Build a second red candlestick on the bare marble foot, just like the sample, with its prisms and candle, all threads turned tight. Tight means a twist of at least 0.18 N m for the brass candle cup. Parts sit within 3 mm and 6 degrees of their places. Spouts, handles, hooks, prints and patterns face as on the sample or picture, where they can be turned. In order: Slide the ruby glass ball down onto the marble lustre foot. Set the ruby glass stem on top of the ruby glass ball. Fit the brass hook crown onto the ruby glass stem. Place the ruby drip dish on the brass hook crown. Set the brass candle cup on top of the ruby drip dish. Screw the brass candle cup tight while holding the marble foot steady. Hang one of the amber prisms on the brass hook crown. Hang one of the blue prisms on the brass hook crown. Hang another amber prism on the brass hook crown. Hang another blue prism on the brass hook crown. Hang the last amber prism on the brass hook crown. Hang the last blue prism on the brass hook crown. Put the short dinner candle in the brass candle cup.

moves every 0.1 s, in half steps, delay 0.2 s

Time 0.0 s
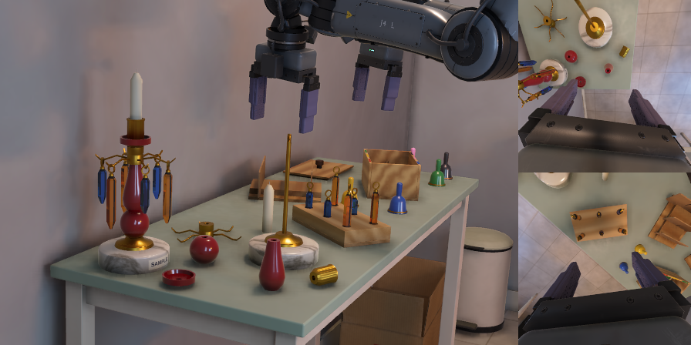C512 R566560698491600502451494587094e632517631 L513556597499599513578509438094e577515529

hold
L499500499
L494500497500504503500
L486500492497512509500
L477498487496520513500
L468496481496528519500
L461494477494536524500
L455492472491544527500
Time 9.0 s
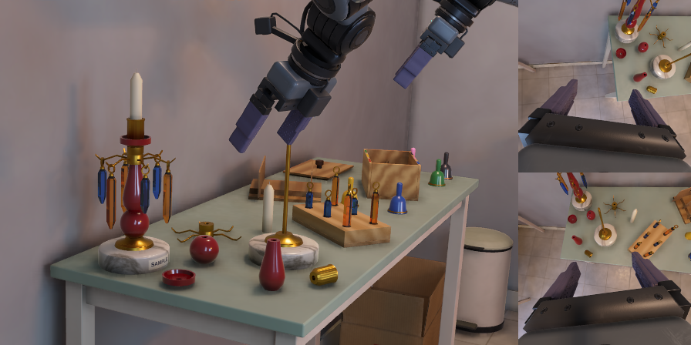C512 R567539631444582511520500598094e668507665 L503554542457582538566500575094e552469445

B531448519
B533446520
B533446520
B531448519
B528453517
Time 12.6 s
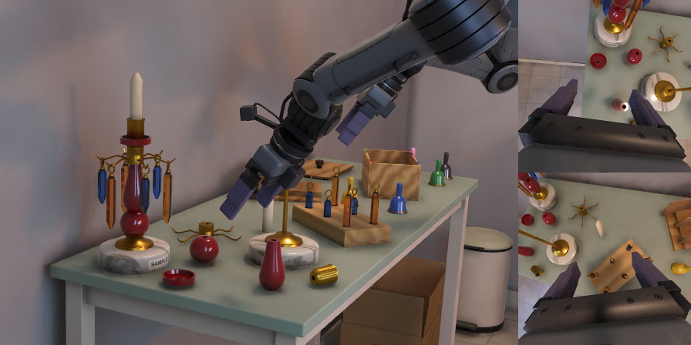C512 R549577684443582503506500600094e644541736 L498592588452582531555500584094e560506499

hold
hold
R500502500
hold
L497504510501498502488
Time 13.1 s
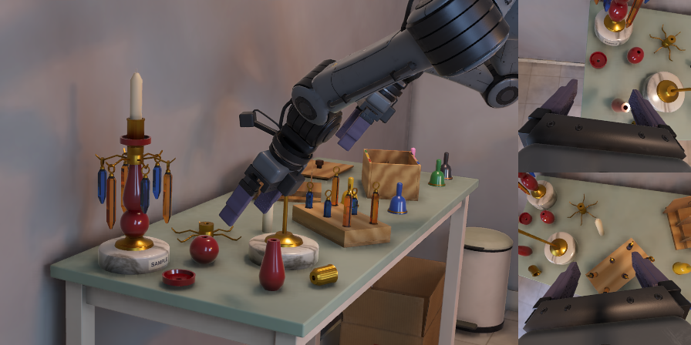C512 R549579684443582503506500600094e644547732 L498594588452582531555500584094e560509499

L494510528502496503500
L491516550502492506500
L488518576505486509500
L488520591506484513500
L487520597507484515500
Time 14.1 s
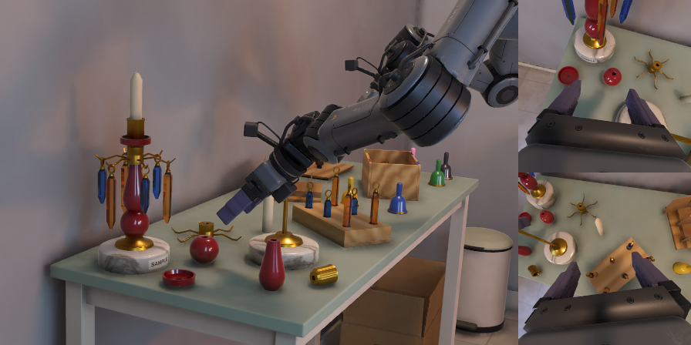C512 R549579684443582503506500600094e644547732 L493602619436572526538501592082e556536522

L484524515502496506500
L492516506501496504500
L497506502501498502500
hold
L499500498
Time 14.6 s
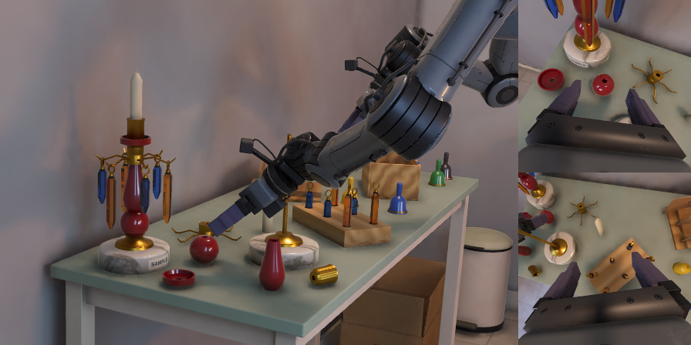C512 R549579684443582503506500600094e644547732 L488610626430567523531500595082e554542534

hold
hold
hold
hold
L490520503
L479540506
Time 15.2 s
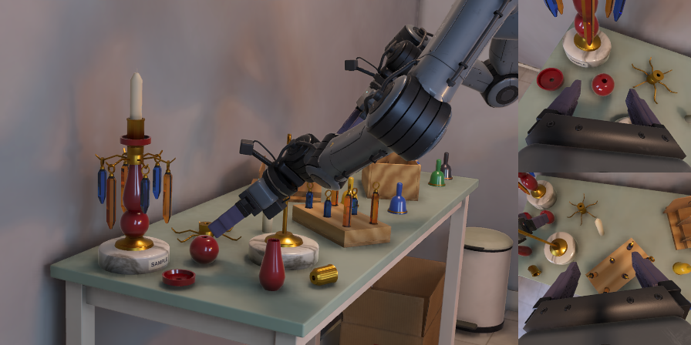C512 R549579684443582503506500600094e644547732 L488610626430567523531500595082e554542534

L473544508
L472542509
L473538508
L475532507
L479524506
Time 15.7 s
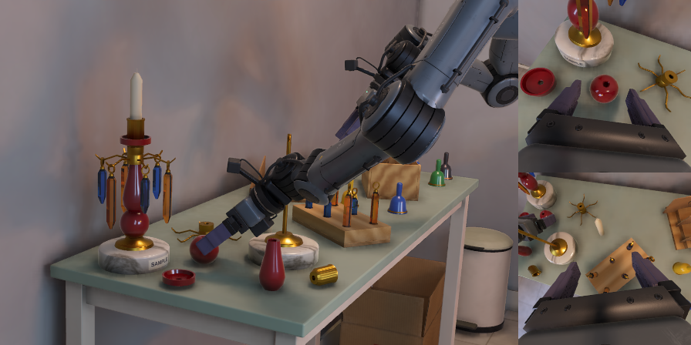C512 R549579684443582503506500600094e644547732 L482620628430567523531500595082e554544540

L485516504
L492508503
L498502501
hold
hold
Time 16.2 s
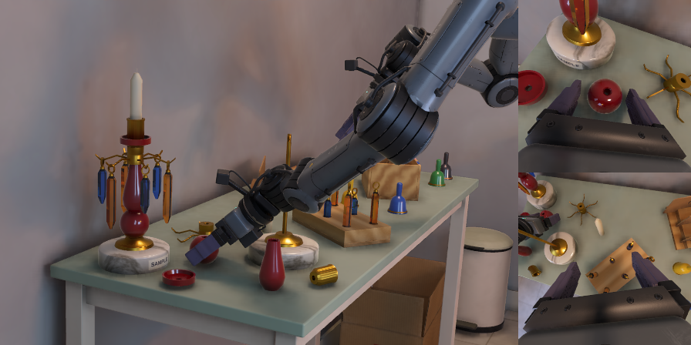C512 R549579684443582503506500600094e644547732 L478625630430567523531500595082e553546546

L500500500500500500468
hold
hold
hold
hold
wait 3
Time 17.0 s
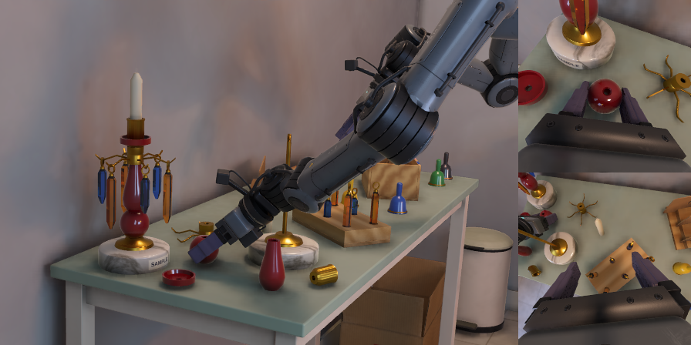C512 R549579684443582503506500600094e644547732 L478625629430567523531500595054e553546546

L500500500500500500493
L500500500500500500504
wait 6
L500476500
L504452499500502500500
L519432495500510500500
L541420493500518500500
L558418487500522500500
L565420482502524499500
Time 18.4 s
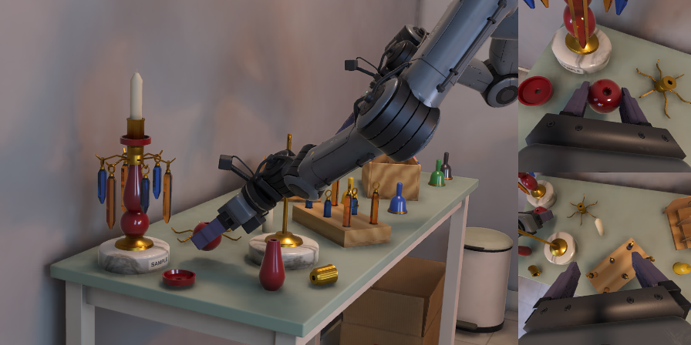C512 R549579685443582503506500600094e644547732 L480616629431567526535500594054e552543540

L550412483502526499500
L529402485500526500500
L507394492502526499500
L499394498502526499500
L503398500500524500500
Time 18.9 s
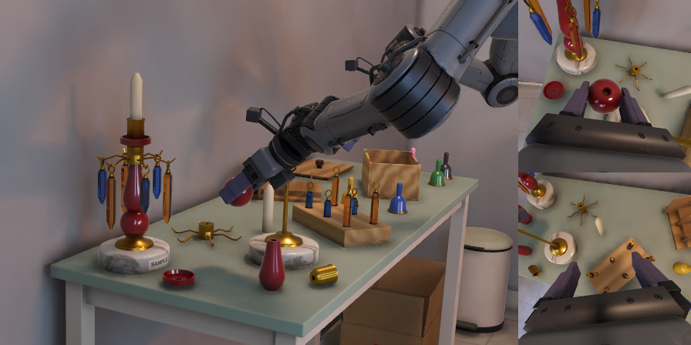C512 R549579684443582503506500600094e644547732 L493592625438567541555500584054e552530519

L508404501500522500500
L513420500500518497500
L516438498500514497500
L514458499500510500500
L510476500500506500500
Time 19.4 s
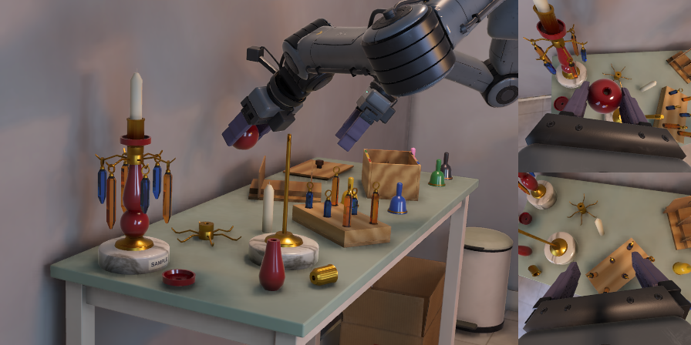C512 R549579684443582503506500600094e644547732 L495568625448567552570499571054e547516511

L503488500
hold
hold
hold
hold
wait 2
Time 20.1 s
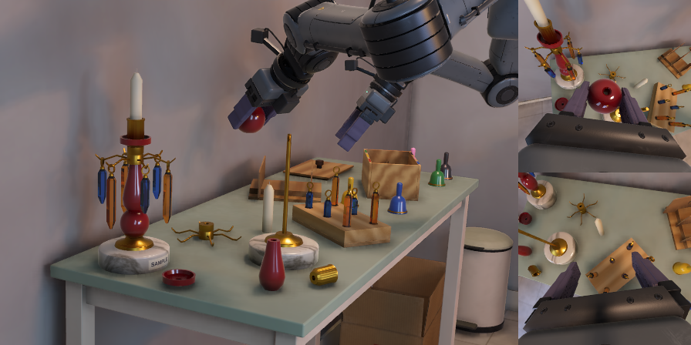C512 R549579684443582503506500600094e644547732 L498560624452568556575499567054e547513510

L516498513
L531498526503500500500
L540500535
L541500536
L541500536501500502500
L541500536
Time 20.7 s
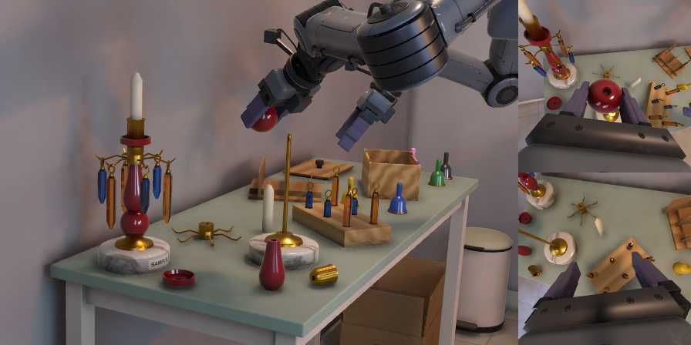C512 R549579684443582503506500600094e644547732 L504560630452567556575498567054e546516513

L542500533
L538500531
L529504523
L520510515501500502500
L509514508
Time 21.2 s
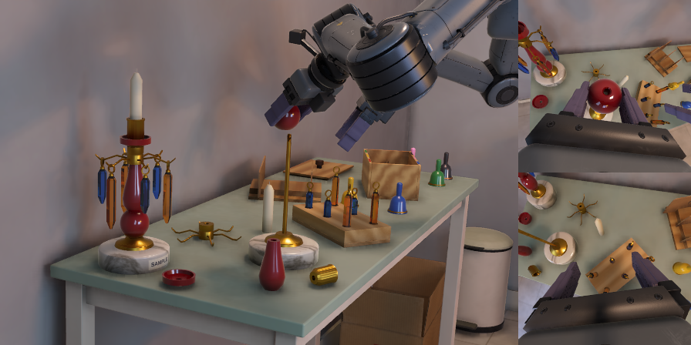C512 R549579684443582503506500600094e644547732 L515560640451566557575498567054e545523520

L502518503
L500520500
L502526499
L502542496
L505556496
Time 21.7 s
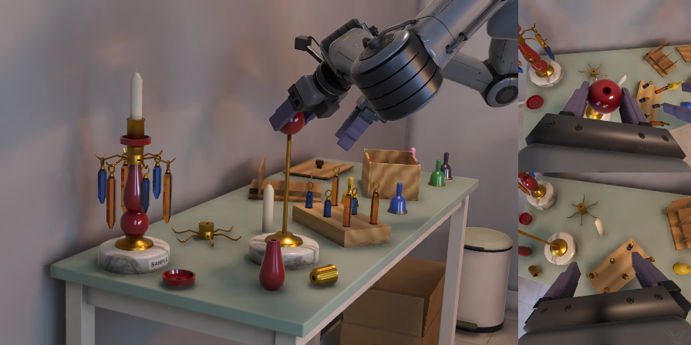C512 R548579684443582503506500600094e644547732 L517563642450565558575498567054e547526521

L506580495
L508612491
L504592502502500499507
L501578502502502499505
L502578503
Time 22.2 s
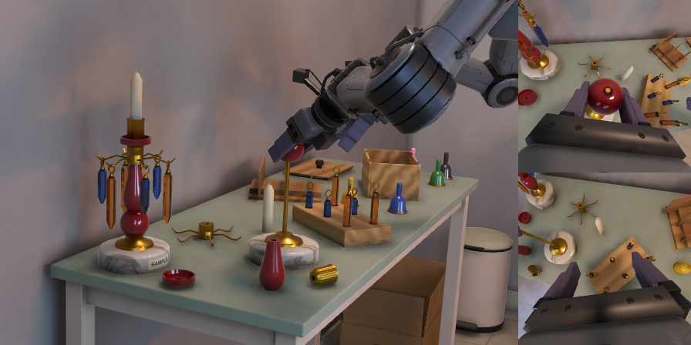C512 R549579684443582503506500600094e644547732 L517580641451566557574498567053e551530520

L504580502500500500500
L502576503
L502568503
L502554503
L502540503
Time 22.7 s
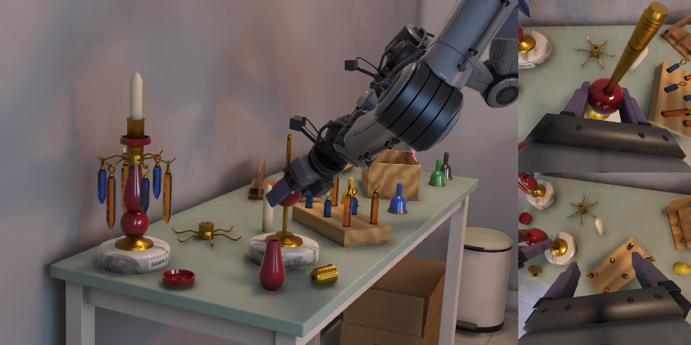C512 R549579684443582503506500600094e644547732 L517601641451566557575498566053e555537524

L502528503
L502518503
L502514503
L502512503
hold
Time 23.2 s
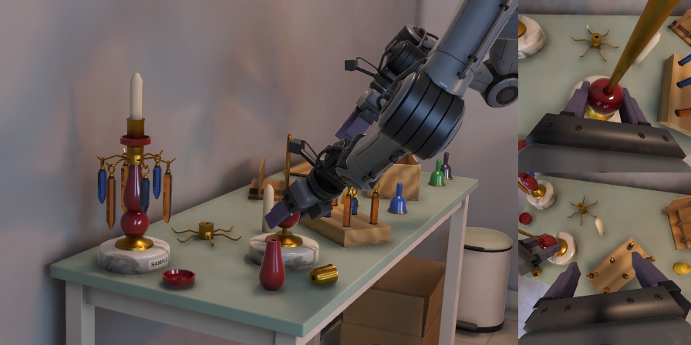C512 R549579684443582503506500600094e644547732 L517611641451566557575498566053e557540527

hold
hold
L502498503502500499529
hold
hold
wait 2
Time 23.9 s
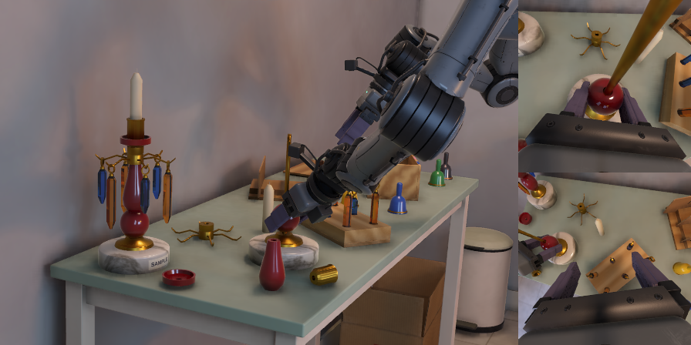C512 R549579684443582503506500600094e644547732 L517612641451566557575498567054e557541528

L499500498
hold
hold
L510486487
L522472473
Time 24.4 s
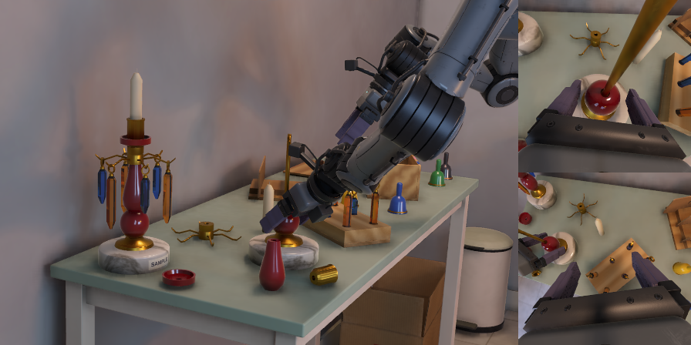C512 R549579684443582503506500600094e644547732 L517612641451566557575497566082e557540528

L529460456499494498500
L531450442498486497500
L523452426495476497500
L508460410493468495500
L497468403495466494500
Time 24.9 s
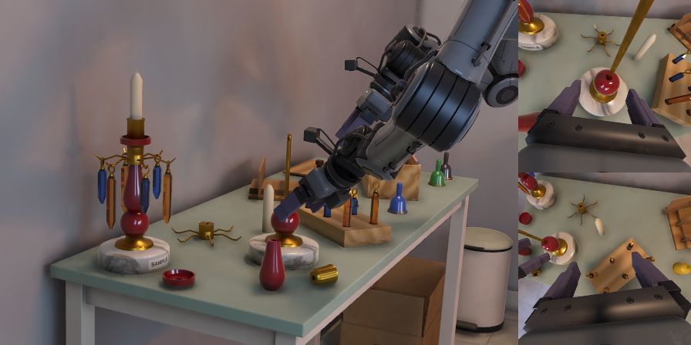C512 R549579684443582503506500600094e644547732 L523602630448568553570497572082e560535518

L489476399495466494500
L486488404495468494500
L482498415495472497500
L483514437495476497500
L483526460496480495500
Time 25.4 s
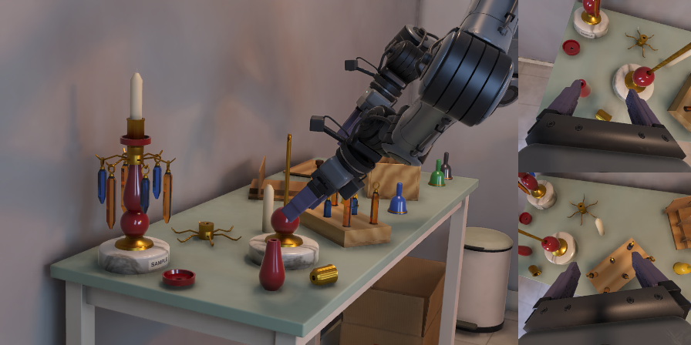C512 R549579684443582503506500600094e644547732 L522596606440573533546498589082e565525505

L488524479498488497500
L494518489499492498500
L498510497
hold
hold
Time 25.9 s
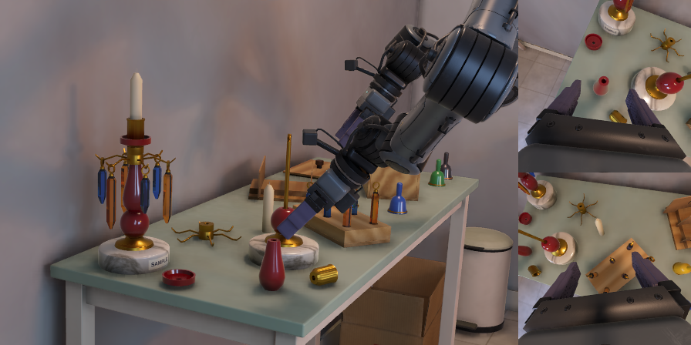C512 R549579684443582503506500600094e644547732 L519601595438575521531499595082e566523503

L500500500
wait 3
L496518501500500500490
L491538502
L487554503498500501500
L484562502
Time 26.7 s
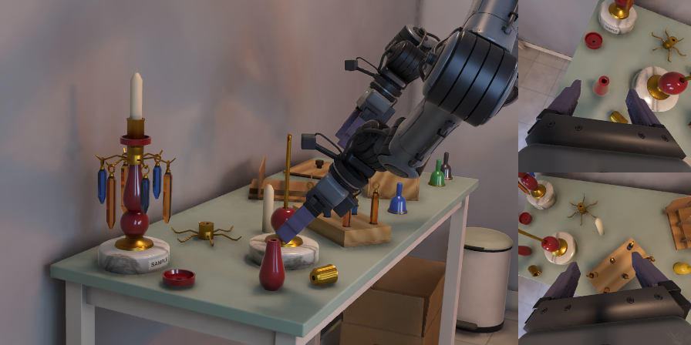C512 R549579684443582503506500600094e644547732 L518604596438575521532499595082e566524504

L482560504
L482552504
L485540504
L485532504
L485530504
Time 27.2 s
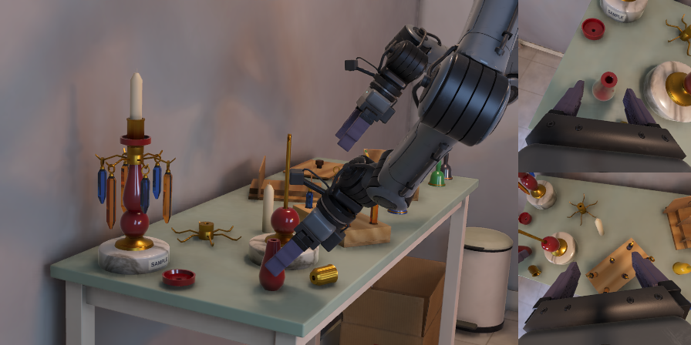C512 R549579684443582503506500600094e644547732 L513619596437575521531500595072e566532510

L484528505
L485520504
L490512503
L494506502
hold
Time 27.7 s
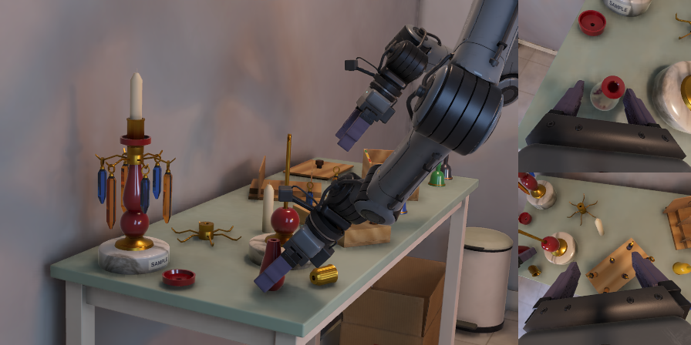C512 R549579684443582503506500600094e644547732 L509626598437575521531500595072e566536515

hold
hold
L502500499500500500469
hold
L500500500
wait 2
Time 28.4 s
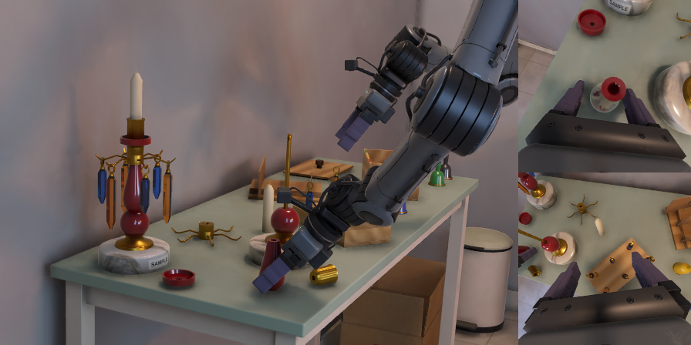C512 R549579684443582503506500600094e644547732 L509627598437575521532500595072e566536515

hold
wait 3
L500500500500500500490
hold
hold
hold
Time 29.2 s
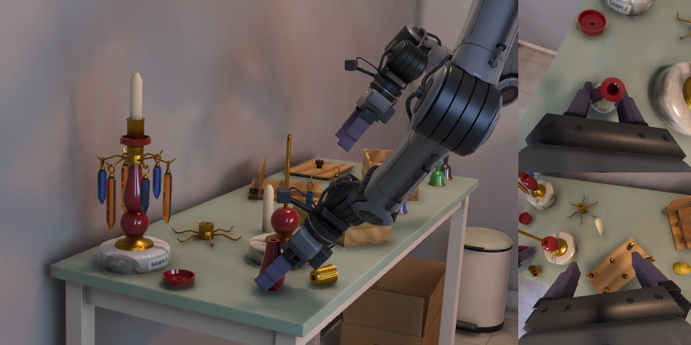C512 R549579684443582503506500600094e644547732 L509627598437575521532500595047e566536515

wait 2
L500478500
L501454502
L498428504500508500500
L496410508500516500500
L491400515500522500500
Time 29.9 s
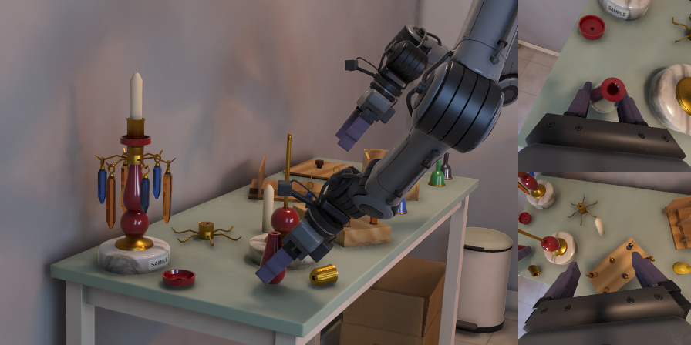C512 R549579684443582503506500600094e644547732 L509622598437575521532500595046e565534513

L490400523500526500500
L491400530500526500500
L488400533500526500500
L486402534502526499500
L488402533502526499500
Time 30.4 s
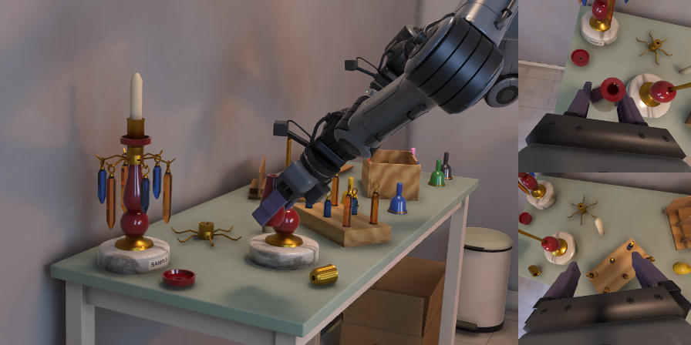C512 R549579684443582503506500600094e644547732 L507595603443575533550501587046e560519504

L489406531500524500500
L488416527499522498500
L490430523499518498500
L492444519500514500500
L496462514500510500500
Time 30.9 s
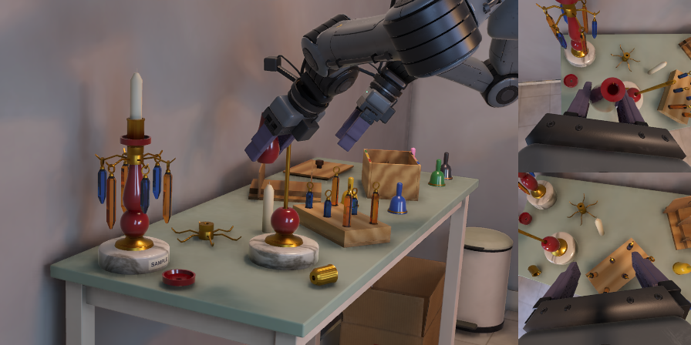C512 R549579684443582503506500600094e644547732 L504570611452575545569500572046e552509504

L498476507500506500500
hold
L500496500
hold
hold
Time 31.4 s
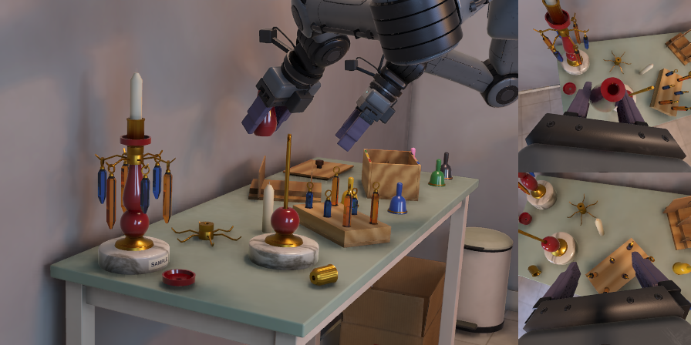C512 R549579684443582503506500600094e644547732 L503560614456575549575500567046e548507505

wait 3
L508500519
L517500538
L524498550
L525500551
L525500551
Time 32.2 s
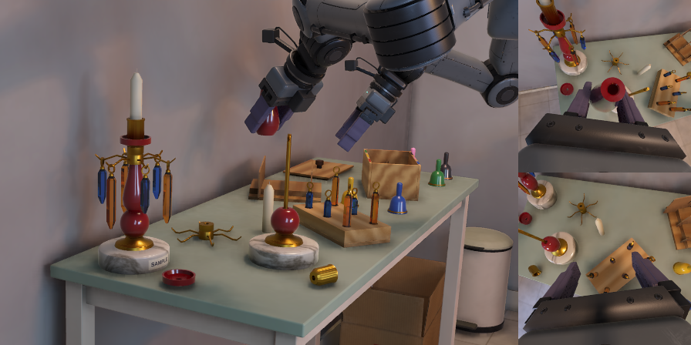C512 R549579684443582503506500600094e644547732 L505560618456575549575500567046e546510509

L524500550
L524500550502500499500
L524500550
L522500547
L520502538
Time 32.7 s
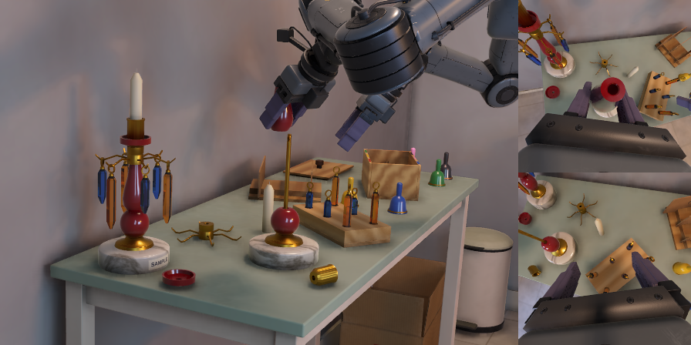C512 R549579684443582503506500600094e644547732 L512561632456575549575500567046e539519523

L511508524
L506514511
L504518505
L501520502
L500522500
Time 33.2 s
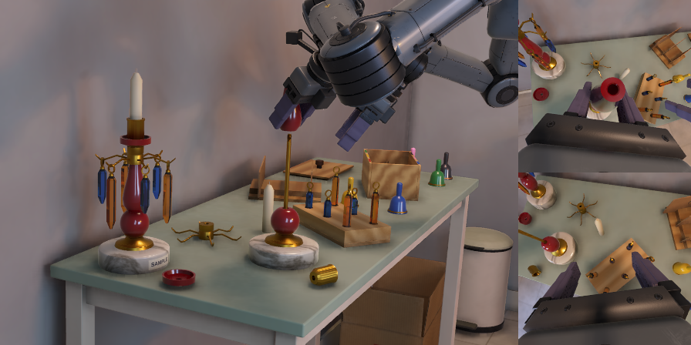C512 R549579684443582503506500600094e644547732 L516562641456575549574500567046e537524532

L501528502
L501540502
L500556503
L500570503
L500578503
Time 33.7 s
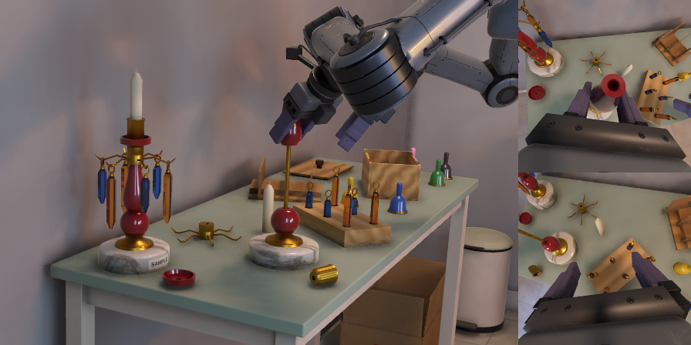C512 R549579684443582503506500600094e644547732 L516571641456576549575500567046e541527529

L500578503
L500572503
L500558503
L500544503
L500528503
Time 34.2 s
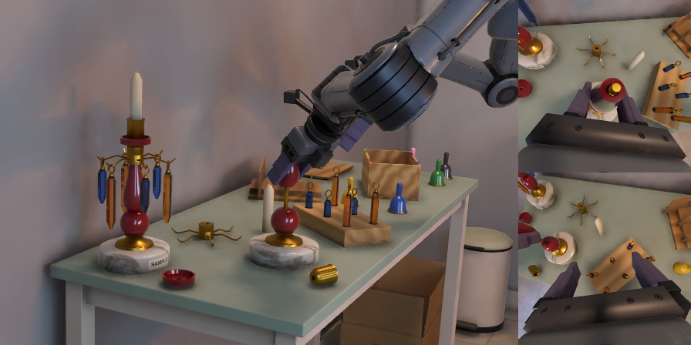C512 R549579684443582503506500600094e644547732 L516589641456576549575500567046e547531526

L500520503
L500514503
L500512503
hold
hold
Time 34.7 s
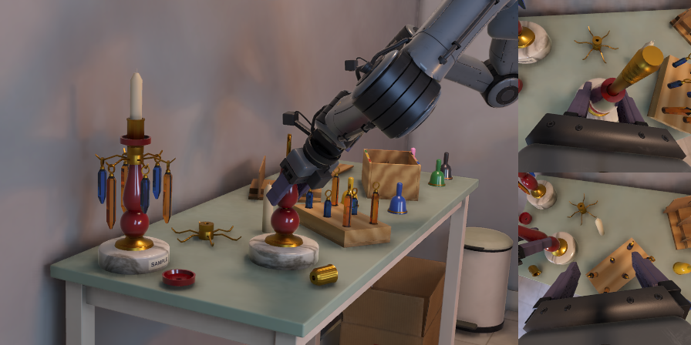C512 R549579684443582503506500600094e644547732 L516600641456575549575500567046e548533528

L500502503500500500525
hold
hold
hold
hold
hold
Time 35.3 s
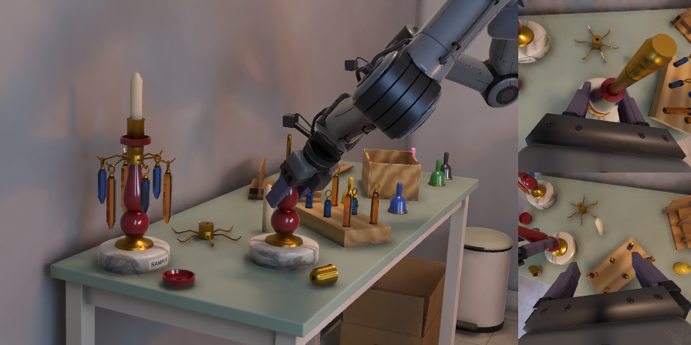C512 R549579684443582503506500600094e644547732 L516601641456575549575500567056e548533528

hold
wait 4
L500500497
hold
hold
hold
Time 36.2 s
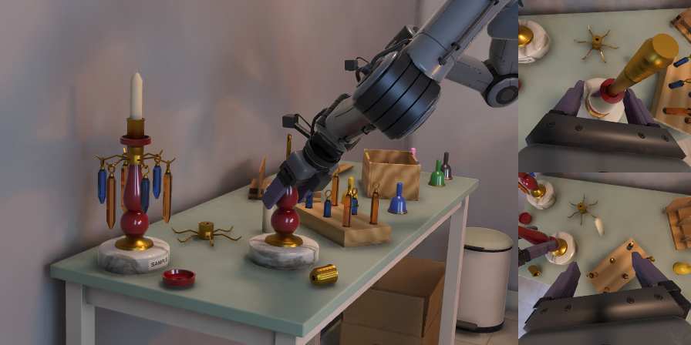C512 R549579684443582503506500600094e644547732 L516601641456575549574500567071e548533528

R479508496500498500462 L511482489
R453516492500496500500 L523464474500502500500
R426518487500492503500 L529450456500508500500
R410518482500490503500 L535444442500514500500
R400522482500490503500e427502491 L532458421500520500500
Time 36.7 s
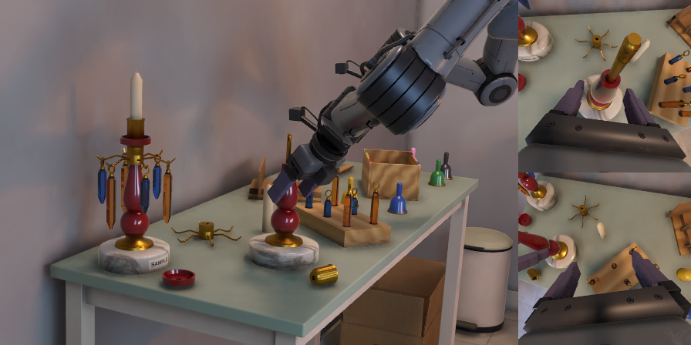C512 R542581683443582502504500600094e640547733 L520596637457575550576500566071e549531524

R396526475498488504500e429500487 L525480406500526500500
R401532474499488506500 L520494403500528500500
R403538474501488504500 L517500408502526499500
R409548475500488503500 L515502422502520499500
R413556474498488504500 L510500439500516500500
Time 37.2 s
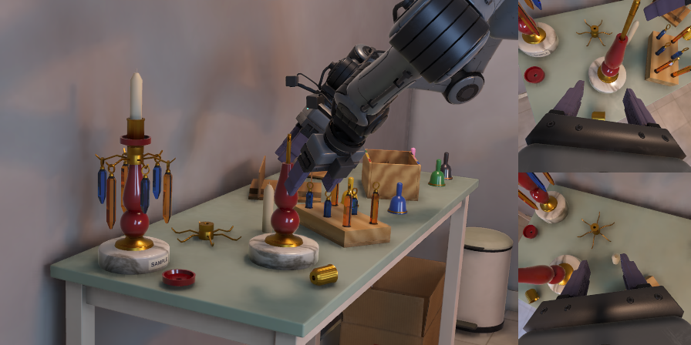C512 R514589677440580496493500600056e620546731 L527588614468575558588500548071e555511503

R423562477501490504500 L509498460500512500500
R431562480500490503500 L506498475500508500500
R445556485500492503500 L503500488
R457546491500494503500
R474532493500494503500
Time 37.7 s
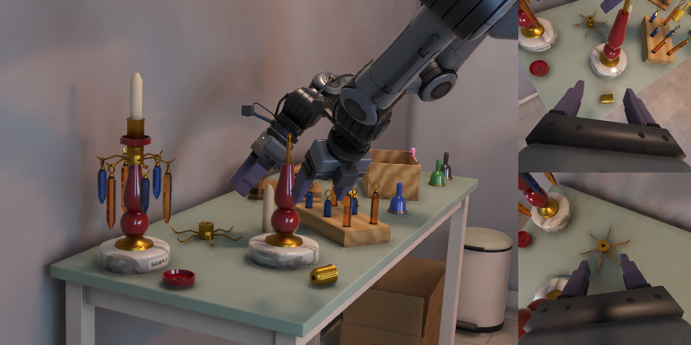C512 R492605671439579489483500599056e602544723 L530588601476575561593500537071e561497494

R485520494
R493510498
hold
hold
hold
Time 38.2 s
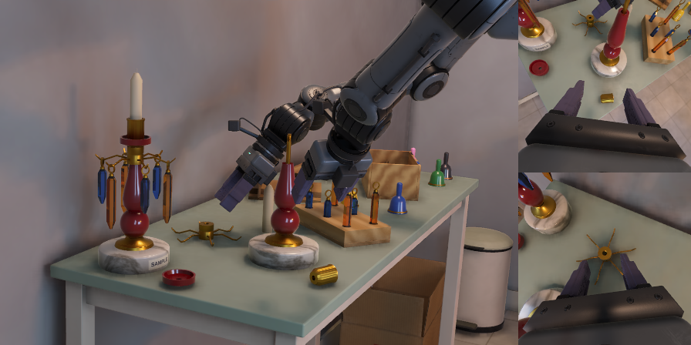C512 R487611670438578488480500598056e596544718 L530588601476575561593500537071e561497493

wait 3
R489514499
R476528496499500498500e482502471
R472532494
R475532494
R476528496
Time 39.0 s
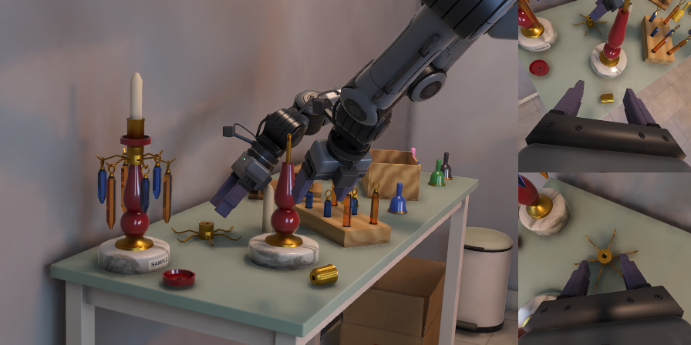C512 R484614669439578487480500598056e594544715 L530588601476575561593500537071e561497493

R479526496
R485520497
R490514497
R494506499500498500500
hold
